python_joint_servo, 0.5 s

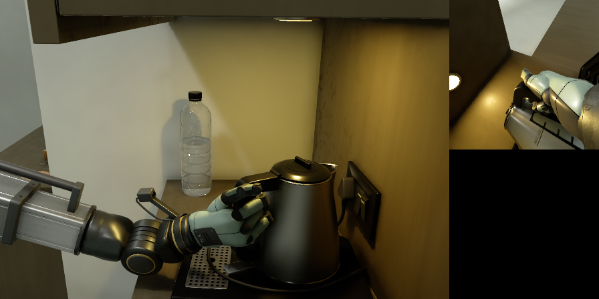R joints 89 70 76 76 17 46 79, 46 -722 183, 44 -81 40, -90 -40 17, 0, tips 55 100 78, 22 42 79, 7 28 57, -12 36 61. Torso joints 665. Camera -517 -638 441, 94 -2 -33, -2 -100 1
arm.servo_j([1.555, 1.230, 0.076, 0.076, 0.290, 0.809, 1.385])
arm.gripper.move(0.000)
arm.move_thumb(0.055, 0.100, 0.078)
arm.move_index(0.022, 0.042, 0.079)
arm.move_middle(0.007, 0.028, 0.057)
arm.move_ring(-0.012, 0.036, 0.061)
torso.move(0.665)

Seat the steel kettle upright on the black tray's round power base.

arm.servo_j([1.555, 1.214, 0.079, 0.079, 0.274, 0.840, 1.395])
arm.move_index(0.022, 0.041, 0.073)
arm.move_middle(0.006, 0.032, 0.058)
arm.move_ring(-0.012, 0.038, 0.057)
